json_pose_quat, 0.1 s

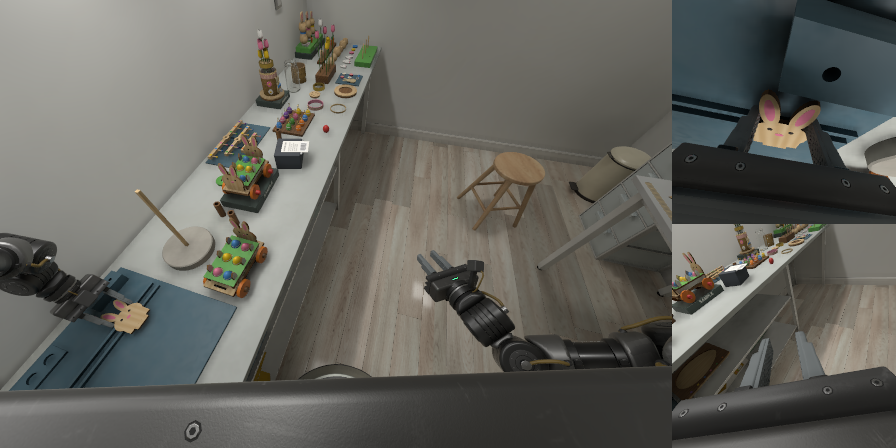R 442 -261 149, 91 25 -34, 27 -96 0, 30. L 360 610 27, -16 -45 -88, 94 -34 0, 56. Base. Camera 123 -2 750, 59 -2 -81, -3 -100 0
{"right": {"position": [0.442, -0.261, 0.149], "rotation": [0.078, -0.812, -0.109, -0.568], "gripper": 0.030}, "left": {"position": [0.360, 0.610, 0.027], "rotation": [0.142, 0.792, 0.558, -0.203], "gripper": 0.056}, "base": [0.000, 0.000, 0.000]}

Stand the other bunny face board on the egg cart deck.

{"right": {"position": [0.442, -0.261, 0.148]}, "left": {"position": [0.360, 0.611, 0.036], "rotation": [0.145, 0.793, 0.557, -0.200], "gripper": 0.046}}
